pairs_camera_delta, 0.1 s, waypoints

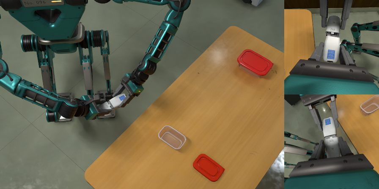R -165 53 1391, 57 -1 82, 51 78 -35, 46. L -102 24 1429, -60 68 42, -51 -73 46, 51. Camera 1367, -1 -52 -85

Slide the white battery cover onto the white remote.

R: position x=-2 y=-2 z=+2 rotation rx=-0.5 ry=+0.4 rz=-0.2 grip=-9 | L: position x=+0 y=+0 z=+0 rotation rx=-0.1 ry=-0.4 rz=-0.5 grip=-10
